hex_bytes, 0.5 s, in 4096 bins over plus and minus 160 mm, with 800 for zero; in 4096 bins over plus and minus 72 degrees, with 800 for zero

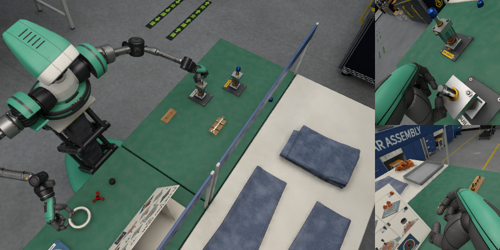R -469 1303 360, 72 67 -18, -25 1 -97, 6, tips 17 32 106, 18 62 108, 7 43 74, -9 40 66, -22 39 59. L 104 1447 1277, 0 100 0, -81 0 -59, 7, tips 18 -32 106, 18 -63 108, 6 -43 74, -10 -41 66, -22 -39 59. Base. Camera 1574, 1 84 55, 100 -2 0

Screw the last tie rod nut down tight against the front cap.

800800800800800800EF1800800800800800800800800800800800800800800800800800800800800800FFF7FF7E080280E855804800800800800800800800800800800800800
